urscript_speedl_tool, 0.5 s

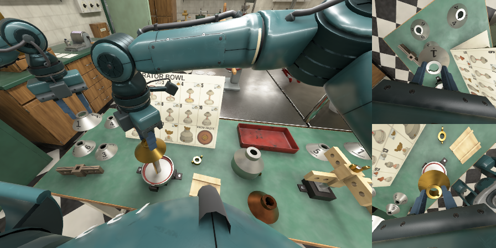R -105 275 222, 1 100 0, 69 -1 -72, 37. L -347 265 332, 2 100 1, 78 -2 62, 37. Base. Camera 1355, 0 69 72, 100 0 0

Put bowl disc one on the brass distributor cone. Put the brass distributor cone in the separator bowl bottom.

speedl(in_tool([0.005, 0.005, 0.082, 0.01, -0.01, 0.02]), a=5) # right
rq_move(190) # right
speedl(in_tool([0.000, 0.000, 0.000, 0.00, 0.00, 0.00]), a=5) # left
rq_move(192) # left
set_base([0.000, 0.000, 0.000])
